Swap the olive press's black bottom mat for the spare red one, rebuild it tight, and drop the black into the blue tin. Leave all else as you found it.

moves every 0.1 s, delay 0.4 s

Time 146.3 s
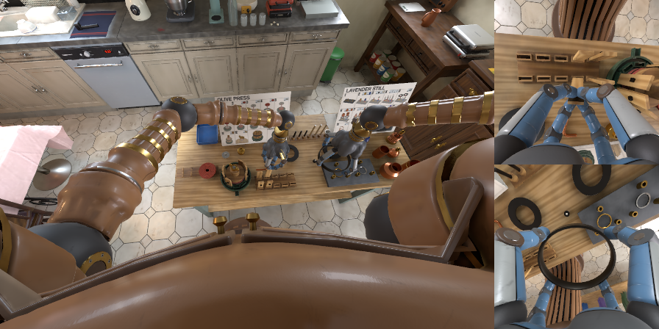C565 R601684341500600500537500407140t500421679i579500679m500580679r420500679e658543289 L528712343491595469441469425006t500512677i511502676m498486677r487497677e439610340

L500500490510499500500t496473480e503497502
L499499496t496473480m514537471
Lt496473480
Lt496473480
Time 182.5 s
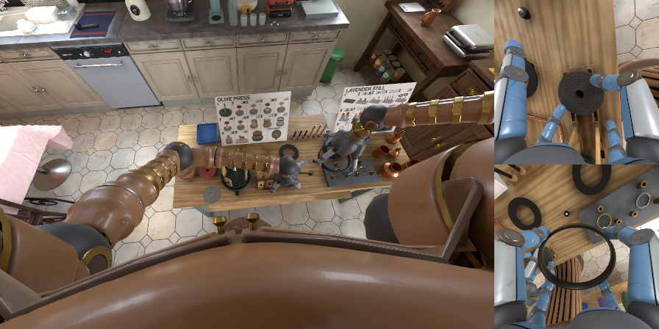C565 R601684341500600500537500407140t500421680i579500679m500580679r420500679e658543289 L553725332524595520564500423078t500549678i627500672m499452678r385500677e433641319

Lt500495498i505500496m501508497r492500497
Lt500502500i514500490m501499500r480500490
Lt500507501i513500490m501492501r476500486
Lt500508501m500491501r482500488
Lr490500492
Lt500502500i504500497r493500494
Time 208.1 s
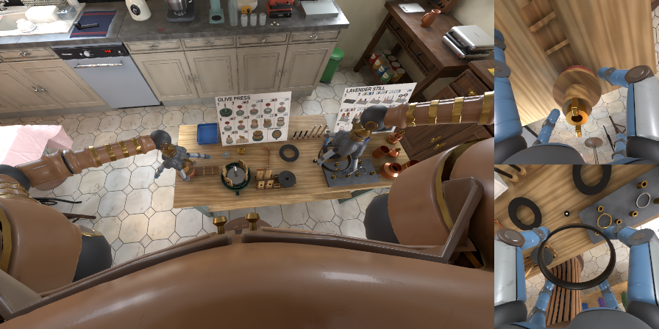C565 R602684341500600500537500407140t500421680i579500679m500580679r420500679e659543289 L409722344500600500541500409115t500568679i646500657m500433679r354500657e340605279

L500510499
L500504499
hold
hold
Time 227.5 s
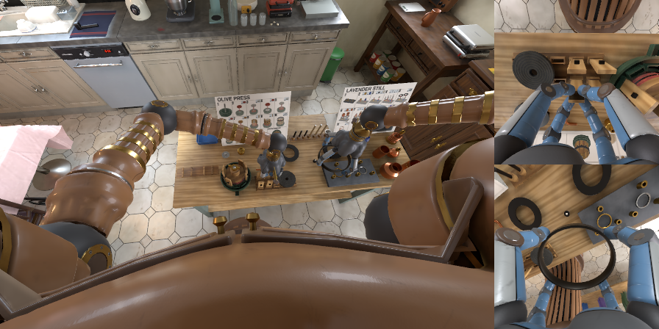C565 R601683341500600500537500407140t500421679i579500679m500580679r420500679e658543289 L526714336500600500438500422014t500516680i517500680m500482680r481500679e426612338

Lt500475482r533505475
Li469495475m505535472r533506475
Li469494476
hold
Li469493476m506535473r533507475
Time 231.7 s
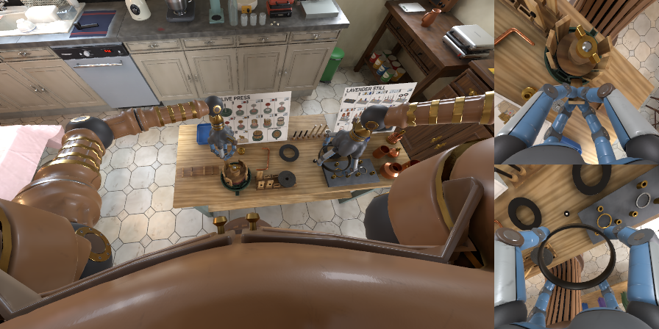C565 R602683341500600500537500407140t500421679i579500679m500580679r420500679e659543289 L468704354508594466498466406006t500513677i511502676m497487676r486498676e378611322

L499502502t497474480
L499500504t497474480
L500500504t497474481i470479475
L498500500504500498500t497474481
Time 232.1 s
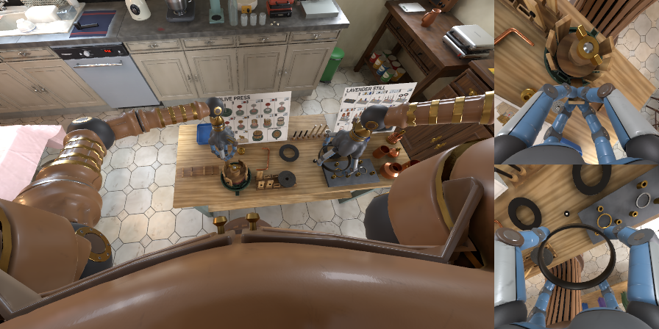C565 R602683341500600500537500407140t500421679i579500679m500580679r420500679e659543289 L469706353508594466498466406006t500513677i511502676m498487676r486498676e379612321

L493500493510500494500t497474481m515536471
L493500487515500494500t497474481
L499500484516500500500t497474481e482497487
L505500484515500507500t497474480m515536470
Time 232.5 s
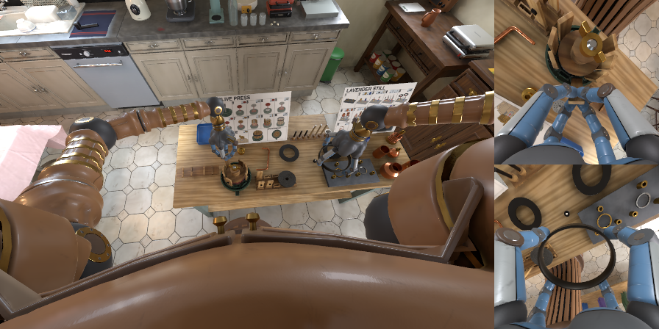C565 R602683341500600500537500407140t500421679i579500679m500580679r420500679e659543289 L469706355509594466498466406006t500513677i511502676m498487676r486498676e380612322

L508501486514499510500t497474480
L507501490510499508500t496474480m516536470
L503499495t496474481
L499499498501500501500t496474481
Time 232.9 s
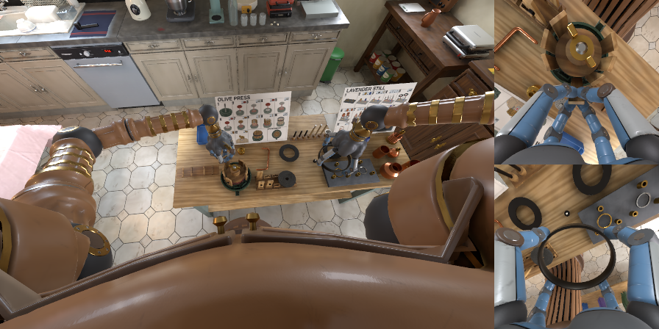C565 R602683341500600500537500407140t500421679i579500679m500580679r420500679e659543289 L468707351513598483496484401006t500513677i511502676m498487677r486498676e370612315

Lt496474481
Lt496474481
Lt496474481m517536470
L500500499t496474481
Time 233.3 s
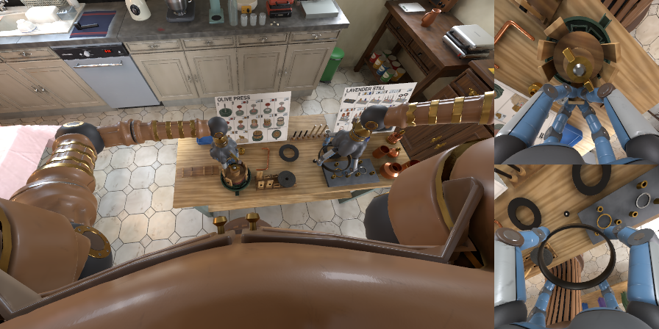C565 R602684341500600500537500407140t500421679i579500679m500580679r420500679e658543289 L470707347502600497498497400006t500513676i511502676m498487677r486498676e372611317

L501502497502500501500t496474481
L501504495503500502500t496474481
L500504496t496474481
L500504498t497480486i474486481m511531477r527515480
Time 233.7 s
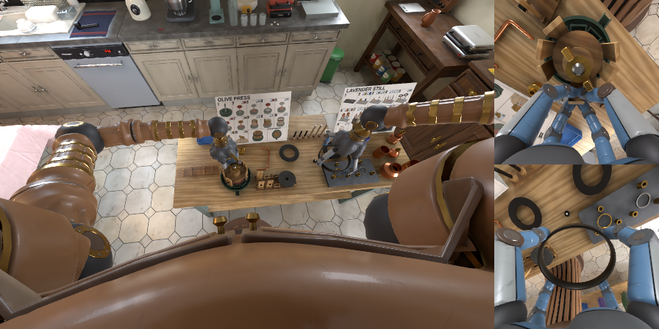C565 R602683341500600500537500407140t500421679i579500679m500580679r420500679e659543289 L470707348502600498498498400006t500513677i511502676m498487677r486498676e373611317

Lt499493496i491496495m504511494r509504495
Lt500501500i501500500m500499500r499500500
Lt500501500
Lt500501500i502499500m501498500r499501500
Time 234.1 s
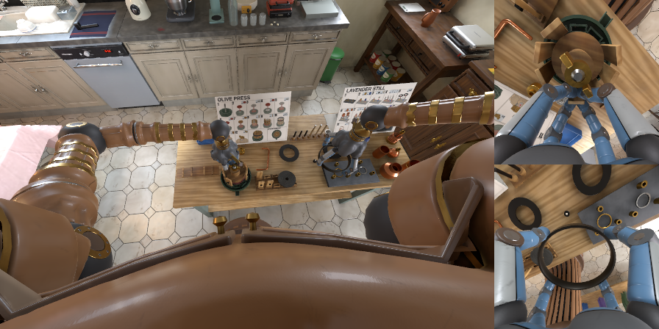C565 R602684341500600500537500407140t500421679i579500679m500580679r420500679e659543289 L471709347500600500498500400006t500513677i511502676m498487677r486497676e374612317

Lt500501499i502499499m501499499r499501499
Lt500506500i507498500m501494500r494502500
Lt500508500i510497501m502492500r491503501
Lt500508501i510497502m503492501r490503502
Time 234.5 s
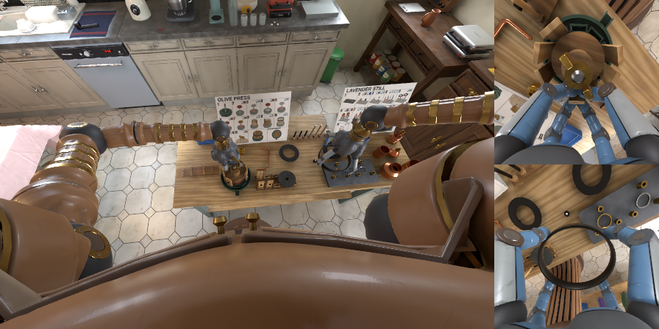C565 R602684341500600500537500407140t500421679i579500679m500580679r420500679e659543289 L471709347500600500498500400011t500515677i513503676m497485677r484496677e374613317

Lt500504501i506499502m502495501r496502502
Lm501498501
Lt500500501i501500501m500500501r501500501
Lm500500501
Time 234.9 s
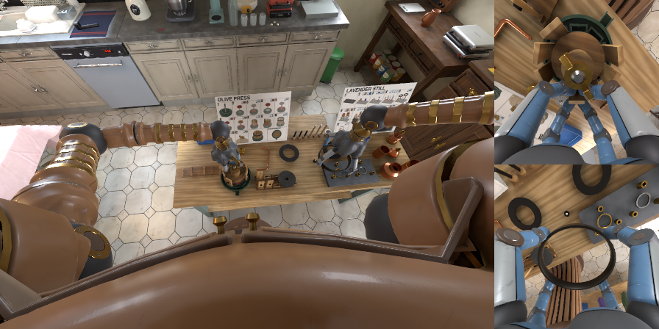C565 R602684341500600500537500407140t500421679i579500679m500580679r420500679e659543289 L471709347500600500498500400021t500521677i519501676m498480677r479498676e374613317

hold
hold
L499492499
L499483499e499490505
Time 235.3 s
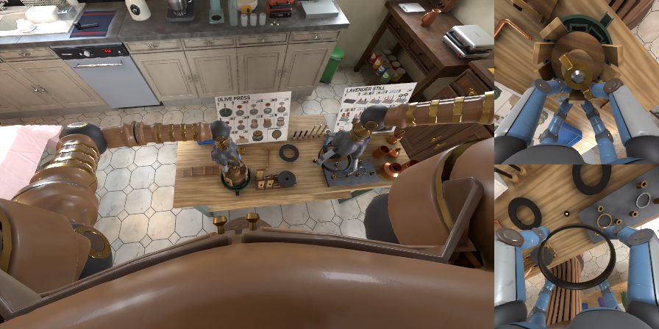C565 R602684341500600500537500407140t500421679i579500679m500580679r420500679e659543289 L471709347500600500498500400030t500525678i525500678m500475678r475500679e374613317

L499469499e497483507
Rt499518500m498463495r537504495 L501458498500502500500t500502500i502500500m500498500r498500500e498479509
L510458495500506500500e505479514
L521464493500511501500
L534478490500515501500
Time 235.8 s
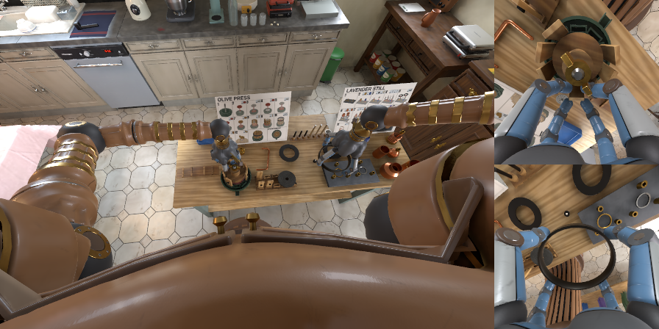C565 R602683341500600500537500407140t500421679i579500679m500580679r420500679e659543289 L471706347500600500498500400030t500525679i525500678m500475679r475500679e373611318

L544494487499517500500
L546506485499518500500e544503523
L546512485500518500500e546504521
L544517486501518500500e546508517
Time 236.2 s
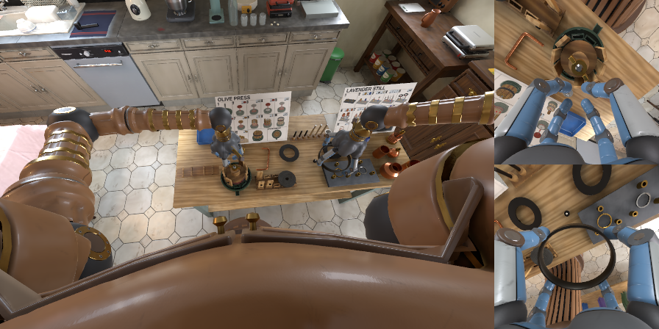C565 R602683341500600500537500407140t500421680i579500679m500580679r420500679e659543289 L476689345500600501489501401033t500526679i527500678m500474679r473500679e375602324

L542521486500518499500e544511512
L537527488500517499500e540512508
L529532490500514499500e534515503
L517535493501509499500e522517498
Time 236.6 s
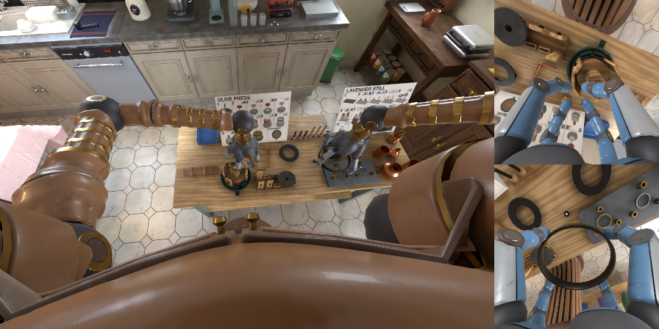C565 R602684341500600500537500407140t500421680i579500679m500580679r420500679e659543289 L496690340499600500463500407034t500527679i527500679m500473679r473500679e393602334

L506534497501504499500e511516495
L500526499e504513495
L498516499
L498507499
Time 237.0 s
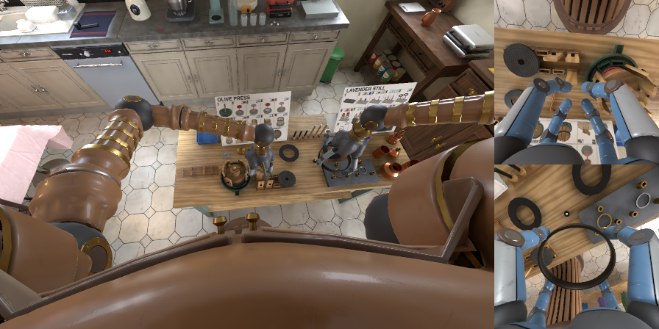C565 R601683341500600500537500407140t500421680i579500679m500580679r420500679e658543289 L512702335499600499441499420034t500527679i527500679m500473679r473500679e411608338

hold
hold
Lt500497500i498500500m500503500r503500500
Lt500495500i496500500m500505500r505500500
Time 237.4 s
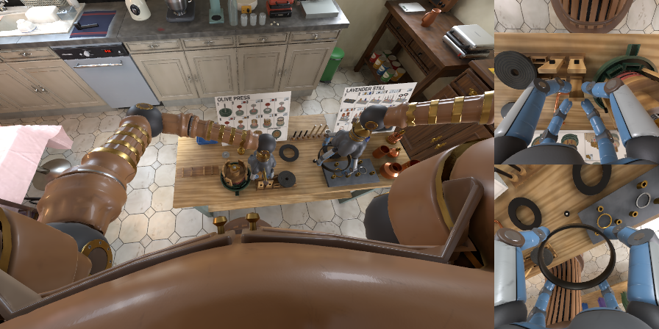C565 R601683341500600500537500407140t500421680i579500679m500580679r420500679e658543289 L514714334499600500438500422034t500527679i527500679m500473679r473500679e415613336

L499499499t500495500i496500500m500505500r505500500
Lt500495500i495500500m500505500r505500500
Lt500495500i495500500m500505500r505500500
Lt500495500i495500500m500505500r505500500
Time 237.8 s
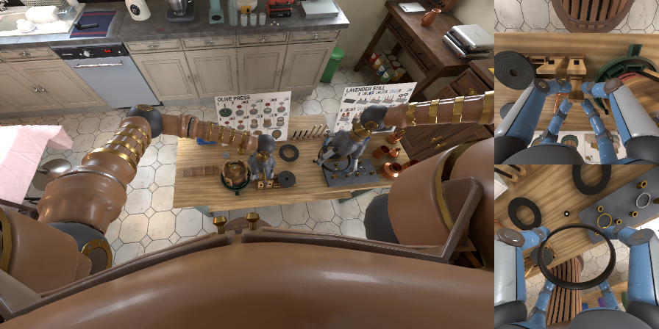C565 R601683341500600500537500407140t500421680i579500679m500580679r420500679e658543289 L514714334500600500438500422031t500525679i526500679m500474679r474500679e414614336

Lt500495500i495500500m500506500r506500500
Lt500499500i495500500m500506500r503500500
Li495500500m500501499r500500499
Lt500493496i492499496m501509495r510501495
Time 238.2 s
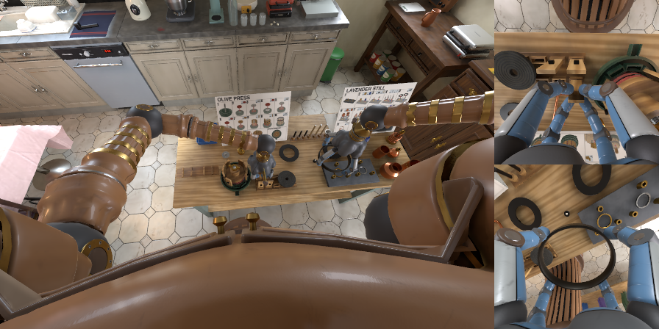C565 R601683341500600500537500407140t500421680i579500679m500580679r420500679e659543289 L514714334500600500438500422018t500518679i521500679m500480679r480500679e414613336

Lt500481489i478499485m501524484r526501484
Lt500472482i466499473m501537472r538501472
Lt500472480i465497472m503539469r539504470
Lt500473481i469496476
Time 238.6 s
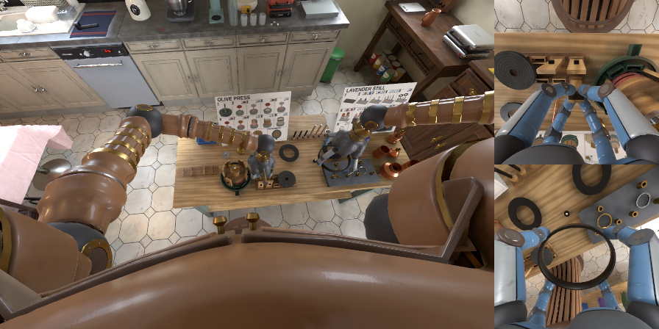C565 R601683341500600500537500407140t500421680i579500679m500580679r420500679e658543289 L514714334500600500438500422014t500517680i517501680m499483680r482499679e414613336

Li470495477r537506471
Lt500474482m504538470
Li470494477r537507471
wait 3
L500498499t499474481i470493477r537508470
hold
Lt499474481i471492477m505538469r537509470
L499498499
hold
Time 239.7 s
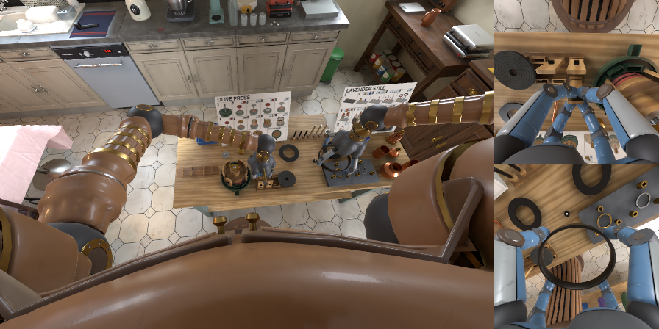C565 R601683341500600500537500407140t500421680i579500679m500580679r420500679e659543289 L514714334499600500438500422006t500513677i511503675m497487677r487497677e415614336

L499496499t499474482i471491478m505538470r537510471
L499492499t499474481r537511470
L499483499t499474481i471490478
L499472499t499474481m506538469
L496463501499500499500t499474481i471489478r537512470e492481507
Rt499518499m499463495r537505495 L490456504497500498500t498474481e484476506
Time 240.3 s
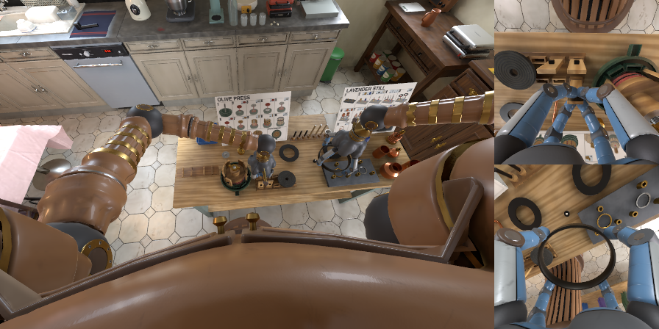C565 R601683341500600500537500407140t500421680i579500679m500580679r420500679e659543289 L514714334499600500438500422006t500513677i511503675m497487677r487497677e415613336

L484453509495500497500t498474481i471488478r537513470e474477502
L476455513493500496500t498474481e467479498
L470459516493500496500t498474481e462482494
L467461518493500496500t498474481i471487478e462481492
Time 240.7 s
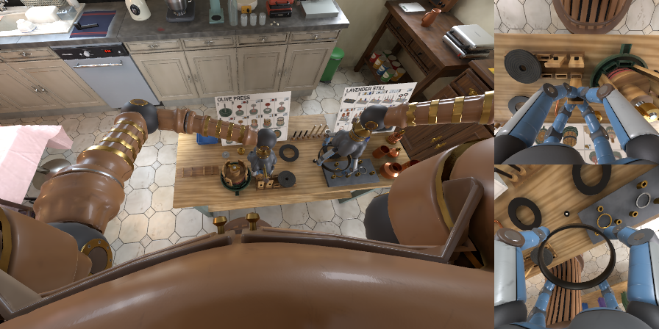C565 R601683341500600500537500407140t500421680i579500679m500580679r420500679e658543289 L513703335500600500438500422006t500513677i511503675m498487677r487497677e412608338

L464464520492499496500t498474481r537514469
L462468522492499496500t498474481
L460476523493500495500t498474481i472486478m507538469r537515469
L458487524493500495500t498474481i472486479
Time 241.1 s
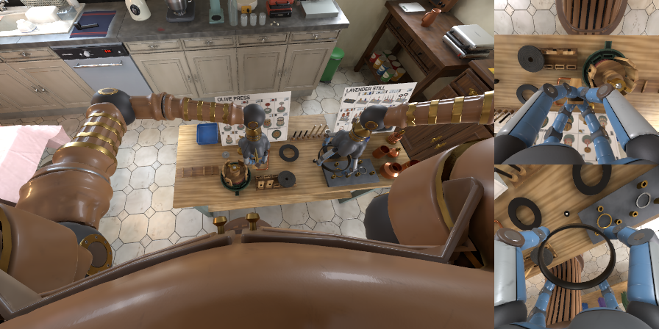C565 R601683341500600500537500407140t500421680i579500679m500580679r420500679e659543289 L504683340506599492438497422006t500513677i511503675m498487677r487497677e397599337

L462505521493499496500t498473481i472485479e479504485
L472525516494499497500t498473481r537516469e489514488
L482541510495500497500t498473481e499523491
L491549504497500498500t498473481i472484479e505527493
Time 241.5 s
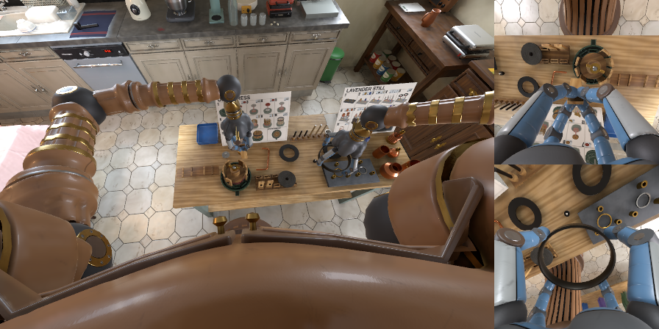C565 R601683341500600500537500407140t500421680i579500679m500580679r420500679e659543289 L489669349513597481438494422006t500513677i511503675m498487677r487497677e380593330

L497551500t498473481m507539469r538517469e509526495
L499550498t497473481e511525496
L499541498t497473481i472483479r538518469e510520497
L499528499t497473481
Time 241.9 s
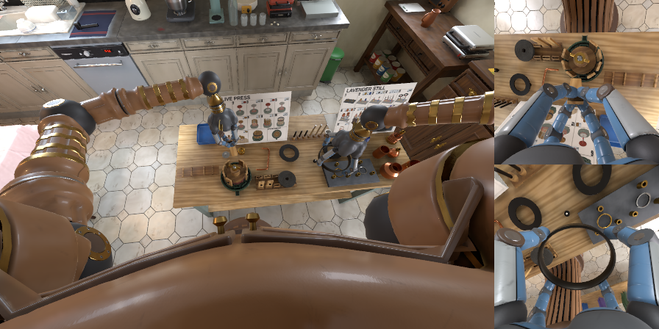C565 R602683341500600500537500407140t500421680i579500679m500580679r420500679e659543289 L477678357519594472438489422006t500512677i511502675m498487677r487497677e374599324

L499515499t497473480m508539468
Lt497473480
Lt497473480i472482478r538519468
Lt497473480
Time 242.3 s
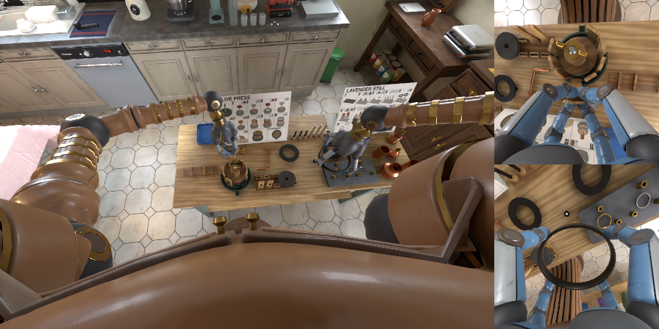C565 R602683341500600500537500407140t500421680i579500679m500580679r420500679e659543289 L476700357520594471438489423006t500513677i511502675m498487677r487497677e377609321

Lt497473480i473481479
L499501498t497473480r538520468
L499504496t497473480
L500505495t497473480i473480479
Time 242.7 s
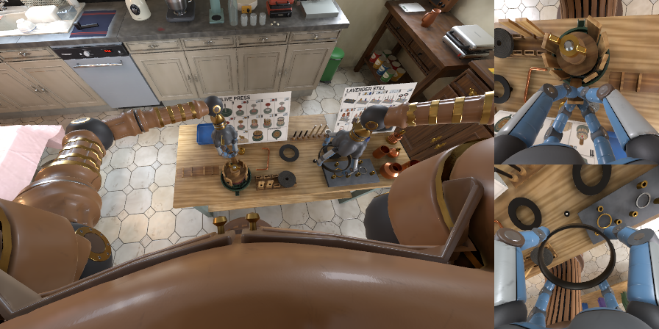C565 R602683341500600500537500407140t500421680i579500679m500580679r420500679e659543289 L476704357520594471438489422006t500513677i511502676m498487677r487497677e378611321

L500505497t497473480m509539468
L498503499t497473480r538521468
L496501501t496473480
L495500502t496473480
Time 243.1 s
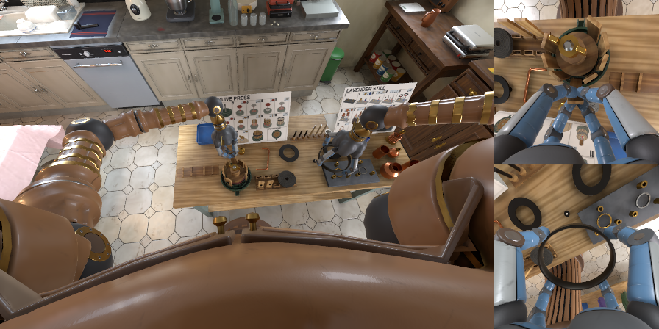C565 R602683341500600500537500407140t500421680i579500679m500580679r420500679e659543289 L476705357520594471438489422006t500513677i511502676m498487677r487497677e378612320

L495500502t496473480
L500500501500500504500t496473480
L507499499501500512500t496473480
L511499495506500515500t496473480
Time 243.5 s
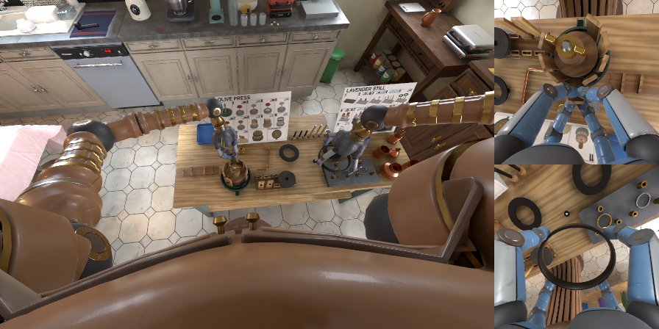C565 R602683341500600500537500407140t500421680i579500679m500580679r420500679e659543289 L475707357520594471438489422006t500513677i511502676m498487677r487497677e378613320

L510499489512500512500t496473480m510539468e513486515
L505499485515500507500t496473480e501489506
L502501484516501503500t496473480i473479479e495494500
L501501487513501501500t496473480
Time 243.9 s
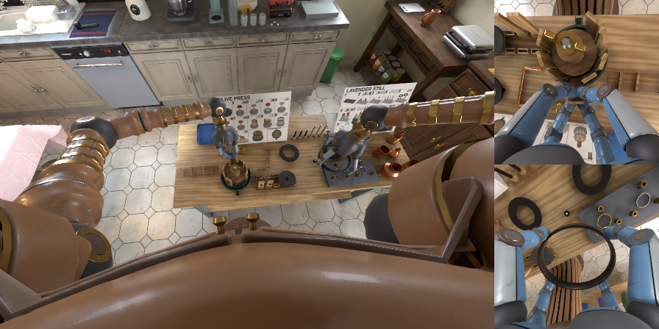C565 R602683341500600500537500407140t500421680i579500679m500580679r420500679e659543289 L476707357512595471439485422006t500513677i511502676m498487677r487497677e382611324

L500500493t496473480
Lt496473480
Lt496473480
Lt496473480
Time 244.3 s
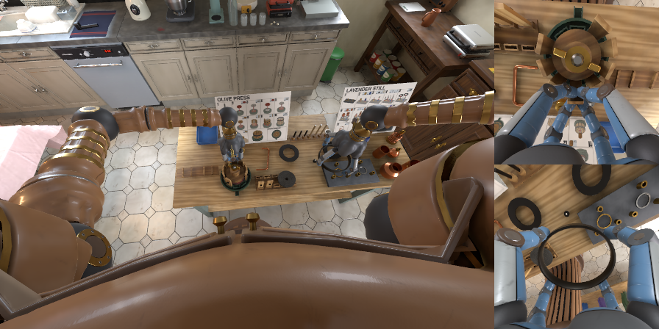C565 R601683341500600500537500407140t500421680i579500679m500580679r420500679e658543289 L478707353500600491440493420006t500513677i511502676m498487677r487497677e383606327

Lt495473480
L499499498t495473480
L499500498t495473480
L499500498t495473480m511539467
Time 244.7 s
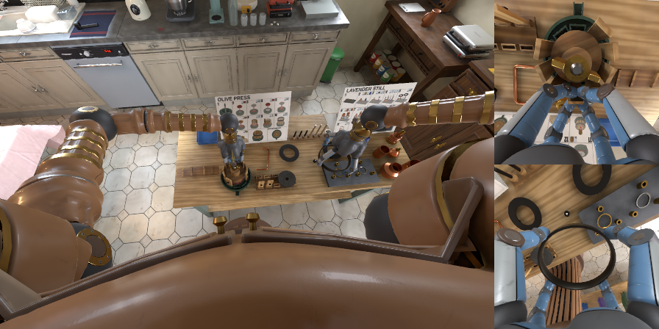C565 R602683341500600500537500407140t500421680i579500679m500580679r420500679e659543289 L479707352500600496440497420006t500513677i511502676m498487677r487497677e383606327

Lt495472480
Lt495472480
Rt499518499r538504495 Lt495472480
L499500498t495472480
